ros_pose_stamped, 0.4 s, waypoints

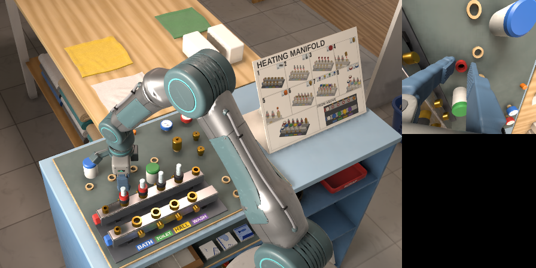R 577 143 34, 15 -7 -99, 89 -43 16, 29. Base. Camera -330 502 1172, 59 -40 -70, -52 -85 5
pose: {position: {x: 0.5769, y: 0.1426, z: 0.0343}, orientation: {x: 0.844, y: 0.529, z: 0.044, w: 0.069}}
gripper: {position: 0.0289}
base: {forward: 0.0000, left: 0.0000, turn_left: 0.000}

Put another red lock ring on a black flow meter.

pose: {position: {x: 0.5758, y: 0.1431, z: 0.0252}, orientation: {x: 0.844, y: 0.529, z: 0.045, w: 0.073}}
base: {forward: 0.0002, left: 0.0002, turn_left: 0.000}
